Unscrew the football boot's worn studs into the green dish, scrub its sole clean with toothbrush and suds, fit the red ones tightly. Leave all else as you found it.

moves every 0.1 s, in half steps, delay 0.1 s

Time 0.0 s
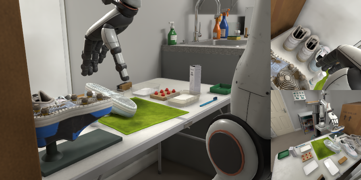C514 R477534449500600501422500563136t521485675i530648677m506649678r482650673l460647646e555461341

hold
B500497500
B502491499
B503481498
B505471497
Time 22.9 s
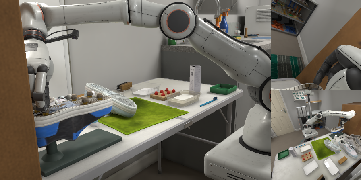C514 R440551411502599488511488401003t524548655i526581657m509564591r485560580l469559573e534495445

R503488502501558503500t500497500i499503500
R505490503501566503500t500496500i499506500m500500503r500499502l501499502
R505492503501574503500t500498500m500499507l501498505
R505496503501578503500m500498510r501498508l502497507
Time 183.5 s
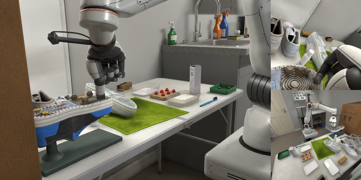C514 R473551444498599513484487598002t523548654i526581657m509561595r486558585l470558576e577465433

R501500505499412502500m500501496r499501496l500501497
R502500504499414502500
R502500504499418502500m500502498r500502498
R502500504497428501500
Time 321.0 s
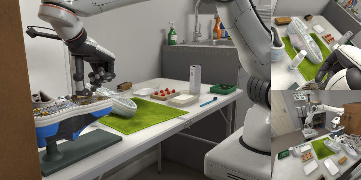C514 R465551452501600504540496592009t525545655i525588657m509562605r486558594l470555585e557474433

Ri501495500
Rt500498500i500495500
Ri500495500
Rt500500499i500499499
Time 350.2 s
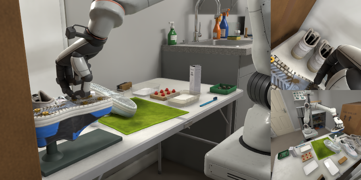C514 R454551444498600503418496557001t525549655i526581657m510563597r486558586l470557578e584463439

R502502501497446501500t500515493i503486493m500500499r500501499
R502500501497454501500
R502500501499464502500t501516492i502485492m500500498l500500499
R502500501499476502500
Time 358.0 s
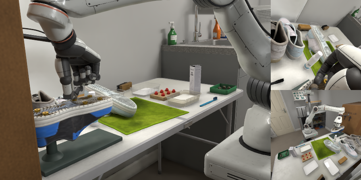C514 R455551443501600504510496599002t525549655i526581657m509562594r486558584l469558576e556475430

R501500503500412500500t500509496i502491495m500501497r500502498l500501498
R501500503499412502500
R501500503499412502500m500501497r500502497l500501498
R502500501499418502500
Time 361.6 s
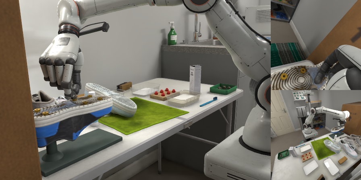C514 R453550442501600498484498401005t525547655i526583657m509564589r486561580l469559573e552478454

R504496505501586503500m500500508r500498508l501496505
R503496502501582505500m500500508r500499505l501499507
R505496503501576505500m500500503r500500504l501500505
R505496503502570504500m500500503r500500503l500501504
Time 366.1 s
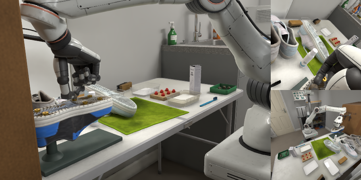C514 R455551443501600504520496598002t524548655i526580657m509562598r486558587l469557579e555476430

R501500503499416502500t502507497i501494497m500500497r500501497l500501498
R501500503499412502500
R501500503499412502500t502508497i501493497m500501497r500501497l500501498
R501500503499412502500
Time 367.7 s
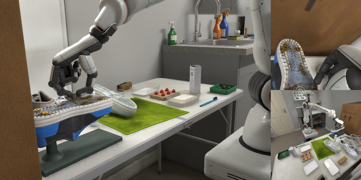C514 R453551444496600501401497487002t524549655i526580657m510563590r485561580l469559572e587462443

R503500499498450499500
R503500499497444501500
R502500497497438501500
R502500497498430499500
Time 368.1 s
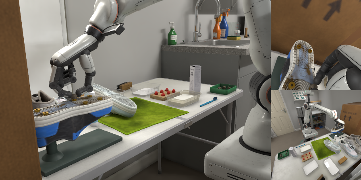C514 R453551444496600500413497452002t524549655i526580657m510563590r485561580l469559572e580464446

R502500497499422497500
R502500497498416496500
R504500498497414498500
R504500498497416498500
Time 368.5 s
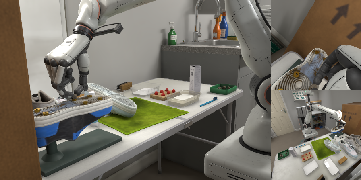C514 R452551443498600498461498408002t524549655i526580657m510563590r485561580l469559572e559473453

R504500498499420497500
R504500498500428496500
R504500498500444496500
R503500499499470497500
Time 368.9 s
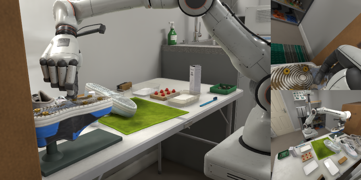C514 R453551442499600497517497401002t524549655i526580657m510563590r485561580l469559572e542486454

hold
hold
Ri501493497m500501499
R503498502501504498500t501505498i500497499m500500499
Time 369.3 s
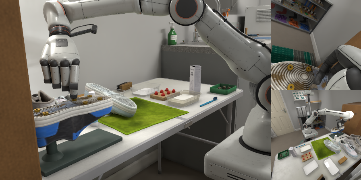C514 R453551442500600497525497403002t524548655i526580657m510564590r485561580l469559572e540488454

R503494502501526498500t500499500i500501500m500499500l500500501
R503490502500552500500m500499501l500500501
R502488504501570503500t500497500i500502500l501500500
R502490504501580503500t500497500i500502500l501500499
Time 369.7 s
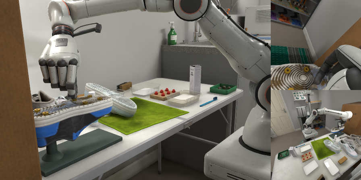C514 R453551442501600497505497400003t524548655i526581657m510563589r485561580l468559573e546483454

R503492502500586504500t500495500i499507500m500499504r500498503l501498503
R505494503500588504500t500498500m500499508r500499505
R505496503501584505500t501500500m499498510r500498505l501497508
R503496502501582505500t500501500m499500509r501496506l500499505
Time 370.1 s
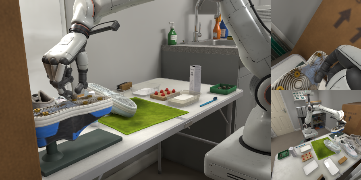C514 R453550443500600498447498415010t524544655i525587657m510562594r485560583l469558575e565470451

R504494500502574504500t500501500m500500507r501497506l500500504
R506494501502566504500m500500503l501500502
R504496500502558504500m500501502r500500503l501500502
R504496500502552504500r500500503l501500502
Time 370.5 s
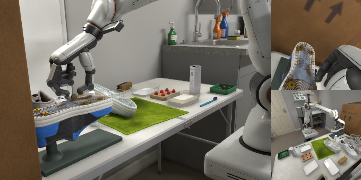C514 R453550444498600498410498457009t524545655i525589657m509561604r486556590l469556581e581463446

R504496500502546504500i500499499l500500502
R503496499503544502500m500500501r499501502l500499502
R503496499502542501500
R503496499502538501500
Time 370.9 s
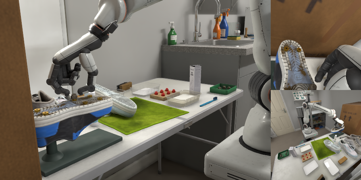C514 R453550444497600500400497492009t524545655i525588656m509562605r486556593l469556584e588462443

R504496500502540501500l501500500
R503496499502542501500
R503498499502546501500
R503498499503552499500
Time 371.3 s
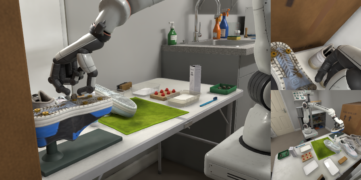C514 R454550444497600500404497527009t524545655i525588656m509562605r486557594l470556584e589461441

R503498499503562499500
R503496499504574500500
R503496499504582500500
R504496498503588499500
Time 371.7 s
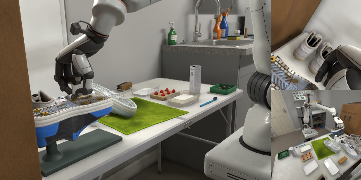C514 R454550444497600502423497564009t524545655i525588656m509562605r486557594l470556584e584462439

R504498498501590498500
R502500497502590497500
R502502497502588497500
R503506495501584498500
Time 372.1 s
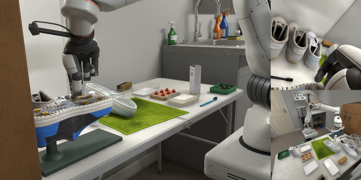C514 R454549444498600504488496599009t524545655i525588656m509562605r486557594l470556584e562471431

R502508497501578498500
R502510497499572497500
R502508497499556497500
R501504498499530497500
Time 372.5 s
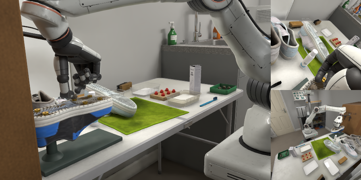C514 R455550443500600504538496593009t524545655i525588656m509562605r486557594l470556584e548481429

hold
hold
hold
Rt500505499i500496500
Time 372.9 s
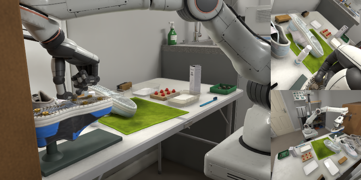C514 R455551443501600504549496587009t524545655i525588656m509562605r486557594l470556584e543485429

Ri500495500
Rt500504500i500495500
R504498500500502500500t500498500i500495500
Ri501495500
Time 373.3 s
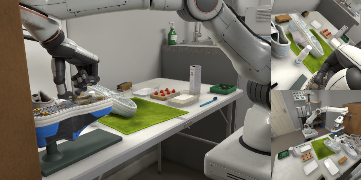C514 R455551443502600504549496587003t524548655i525583657m509562605r486557594l470556584e543485429

Rt500499500i500499500
Rt500503499i500498498m500500499r500500499l500500499
Rt500504499i500497498m500500496r500501496l500500497
Rt501505499m500500495r500500496l501500496
Rm500500495r500500496l501501496
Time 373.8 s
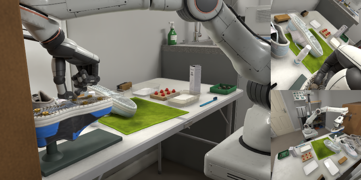C514 R455551443502600504550496586003t524548654i526581656m509562604r486557592l469556583e543485429

R502498501500490500500m500500496r500501497
R501500503500464500500r500501497l500501498
R502500504500442500500i501496498r500501498
R502498504500430500500
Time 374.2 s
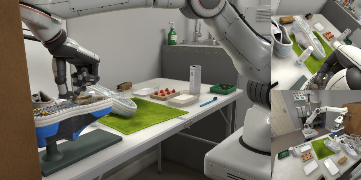C514 R455551443502600504539496592002t524548655i526582656m509562598r486558588l470557579e547482429

R502498504499422502500
R501500503499416502500
R501500503499412502500
R501500503499410502500
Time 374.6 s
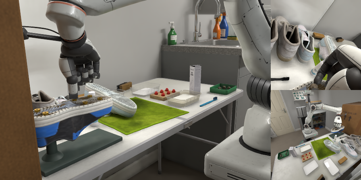C514 R454551443500600504482496598002t524548655i526581656m509562598r486558587l469557578e565470432

R501500503499412502500
R499500502499416502500
R500500500499422502500
R500500500499432502500
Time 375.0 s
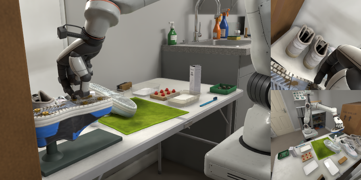C514 R454551444498600503425497566002t524548655i526582656m509562598r486558587l469557578e583463438

R502500501499442502500
R502500501499450502500
R502500501499454502500
R503500499497458501500
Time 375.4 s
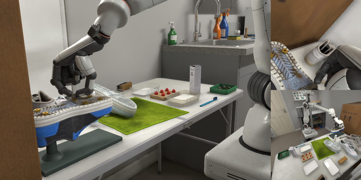C514 R453551444497600502403497525002t524549655i526582656m509562598r486558587l469557578e589461441

R501500498497462501500
R501500498497462501500
R503500499497460501500
R503502499498458499500t501505498i500494498m500501498r500501498l501500499
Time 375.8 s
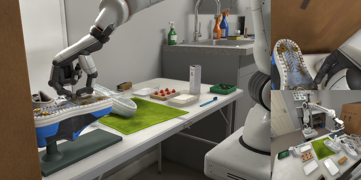C514 R453551444496600501400496491002t524549655i526582656m509562598r486558587l469557578e587462443

R501500498498454499500
R501500498498450499500t501506497i501493497m500500497r500501497l500501498
R501500498497446501500m500500497l500501498
R501500498498438499500t502507496m500500497r499501497l500501498
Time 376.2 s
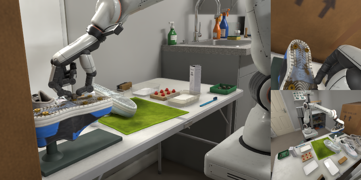C514 R453551444497600500408497462002t524549655i526582657m509563596r486559585l470557577e583463445

R501500498498430499500t502508496i502492496m500501497l501501498
R502500497497424498500t502509496r500501497l500501498
R502500497497416498500m500501498l500500498
R502500497498414496500
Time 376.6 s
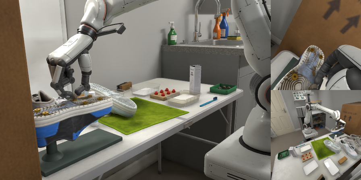C514 R452551443497600499445497416003t524548655i526581657m509563591r486560581l469559574e564470451

R504500498498414496500
R504500498499420497500m500500498r499501499l501501499
R504500498500430496500
R504500498500444496500
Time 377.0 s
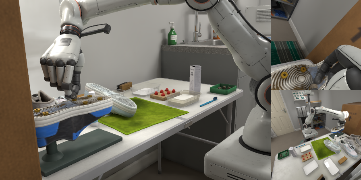C514 R452551442498600497498497400003t524548655i526581657m509564590r486560580l469559573e550480454

R504500498500470496500
R503500499500492496500
hold
hold
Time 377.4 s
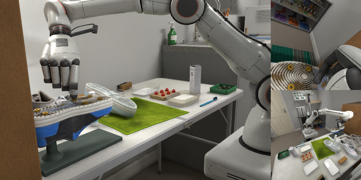C514 R453551442500600497524497403003t524548655i526581657m509564589r485561580l469560572e541488454

Rt501506497i500494497
R504498500500504500500t500501499i500499499l500499500
R503492502500526500500t500499500i500501500l500500501
R503488502500550500500t501498500i501502500l500501500
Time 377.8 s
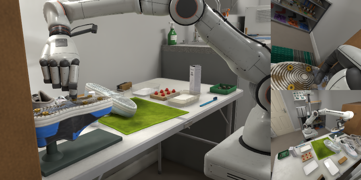C514 R453551442501600497521497402003t523548654i526581656m509564589r485561580l468559572e543486454

R503488502500570500500t500497500i500503500l501500500
R503492502501580503500t500497500i499506500m500498507r500499502l501497503
R504494505501586503500t500499500m500499508r501497509l501498504
R504494505500588504500m500500508r500498506l501498507
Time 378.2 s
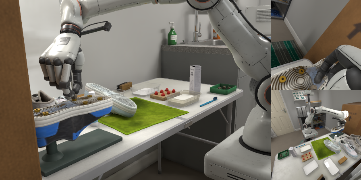C514 R453550442501600498476498403007t524545654i526585656m509563591r485560580l469559573e555476453

R504494505501584505500m499500509l501499504
R505494503501580505500m499499508r500500503
R504496500502572504500m500500503l500500502
R504496500502566504500m500500502r500500503
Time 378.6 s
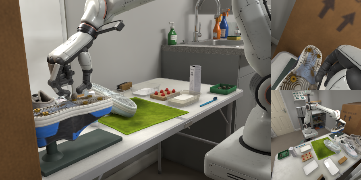C514 R453550443499600498423498436009t524545654i525588656m509562603r486558587l469557579e574466448

R504496500502560504500m500500502r500500503l501500502
R504496500502552504500r500500503l501500502
R503496502503546502500l501500502
R503496502503542502500r500499502l500500502
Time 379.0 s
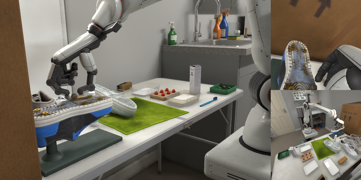C514 R453550444497600499403497476008t524545654i525588656m509562605r486558592l469556582e585462444

R503494499503540502500l500499502
R503496499502540501500
R503496499502540501500
R503498499502542501500l501500500
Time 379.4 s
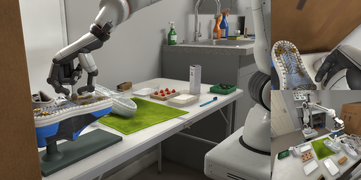C514 R453550444497600500401497511008t524545654i525588656m509562605r486557594l469555585e589461442

R503498499503546499500
R504498500503552499500
R502496501503564499500
R502494501503574502500
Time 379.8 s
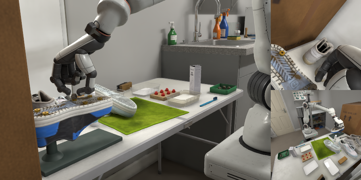C514 R454550443497600501409497540008t524545654i525588656m509562605r486557594l470556585e588462440

R503496499504582500500
R503496499503588499500
R501498498503590499500
R502498497503590499500
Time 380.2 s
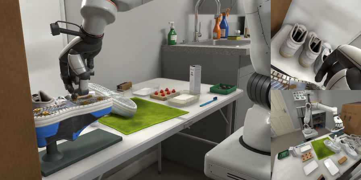C514 R454549444497600502448496585008t524545654i525588656m509562605r486557594l470556585e577464436

R502502497502588497500
R502506497500584496500
R501508498501582498500
R501506498501572498500
